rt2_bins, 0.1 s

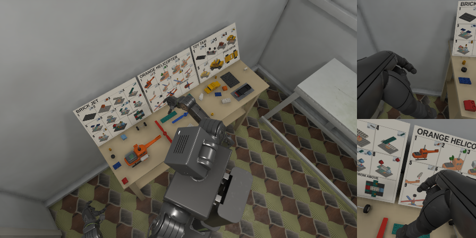R 383 -397 207, 32 31 -89, 73 -69 2, 49, tips 13 -3 104, 12 82 106, 5 37 62, -8 34 56, -18 33 50. L 440 260 221, 2 -60 -80, -100 -2 -1, 47, tips 13 2 104, 13 -79 105, 5 -37 62, -9 -34 55, -18 -33 50. Base. Camera 50 224 1404, 17 -43 -89, -91 -42 2

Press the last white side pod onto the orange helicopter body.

0 128 114 128 129 126 106 99 128 128 128 128 128 128 128 128 128 128 128 128 128 128 128 128 128 128 128 128 128 106 128 128 128 128 128 128 128 128 128 128 128 128 128 128 128 128 128 128
